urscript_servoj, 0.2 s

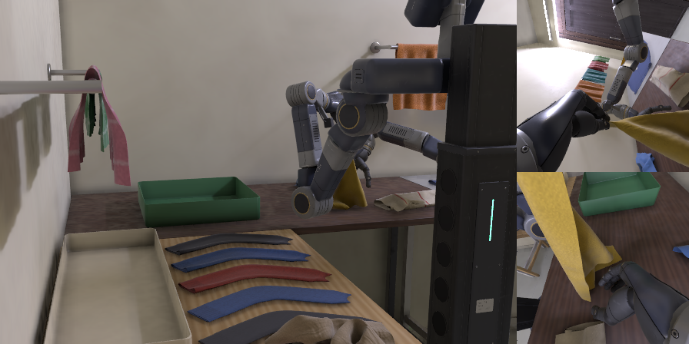R joints 2 60 -49 56 79 -100 -9, 437 45 62, -67 -9 -73, 27 90 -35, 40, tips 15 19 124, 21 74 126, 4 74 126, -13 75 122, -28 77 109. L joints 29 36 0 131 81 -103 -55, 398 137 281, 69 -32 -65, 2 91 -42, 0, tips 14 -44 125, 21 -56 127, 4 -47 126, -13 -47 121, -28 -49 109. Torso joints 475. Base. Camera -1263 833 468, 95 -25 -19, -25 -97 0
servoj([0.0334, 1.0437, -0.8467, 0.9858, 1.3784, -1.7426, -0.1630]) # right
rq_move(148) # right
set_thumb([0.015, 0.019, 0.124]) # right
set_index([0.021, 0.074, 0.126]) # right
set_middle([0.004, 0.074, 0.126]) # right
set_ring([-0.013, 0.075, 0.122]) # right
set_little([-0.028, 0.077, 0.109]) # right
servoj([0.4983, 0.6335, -0.0084, 2.2800, 1.4112, -1.8020, -0.9527]) # left
rq_move(255) # left
set_thumb([0.014, -0.044, 0.125]) # left
set_index([0.021, -0.056, 0.127]) # left
set_middle([0.004, -0.047, 0.126]) # left
set_ring([-0.013, -0.047, 0.121]) # left
set_little([-0.028, -0.049, 0.109]) # left
set_torso([0.475])
set_base([0.000, 0.000, 0.0000])

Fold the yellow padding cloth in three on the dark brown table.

servoj([0.0641, 1.0178, -0.8808, 1.0509, 1.3912, -1.7321, -0.1316]) # right
servoj([0.4983, 0.6351, -0.0083, 2.2798, 1.4116, -1.8023, -0.9514]) # left
set_thumb([0.017, -0.066, 0.117]) # left
set_index([0.020, -0.041, 0.121]) # left
set_middle([0.005, -0.042, 0.123]) # left
set_ring([-0.013, -0.048, 0.121]) # left
set_base([0.000, 0.000, 0.0001])
